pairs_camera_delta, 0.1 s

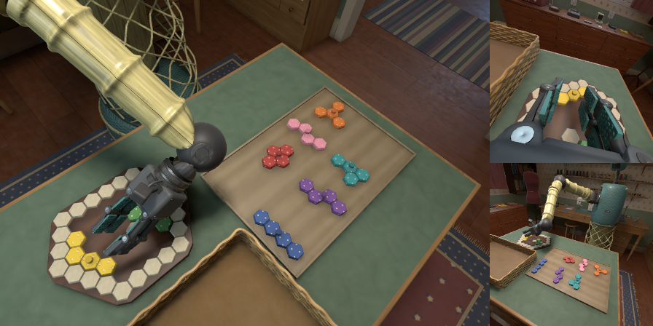R -238 133 573, -71 69 12, -62 -69 37, 40. Camera 676, 7 -52 -85

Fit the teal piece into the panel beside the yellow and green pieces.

position x=+36 y=-16 z=+5 rotation rx=+0.6 ry=-4.9 rz=-8.1
